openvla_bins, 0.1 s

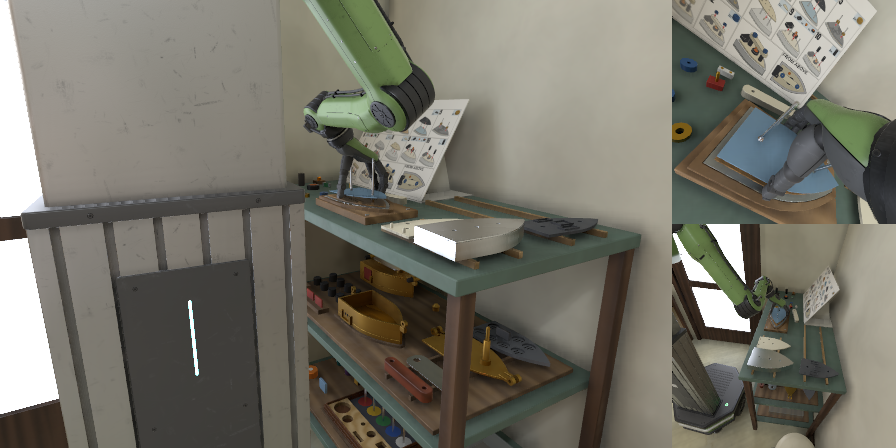R 59 -81 1092, 2 97 24, 88 -13 46, 93, tips 15 -8 124, 21 102 125, 4 99 126, -12 97 122. Base. Camera 1050, -1 -97 -26

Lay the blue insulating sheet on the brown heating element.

128 129 128 128 128 128 207 128 128 128 128 128 128 128 128 128 128 128 128 128 128 128
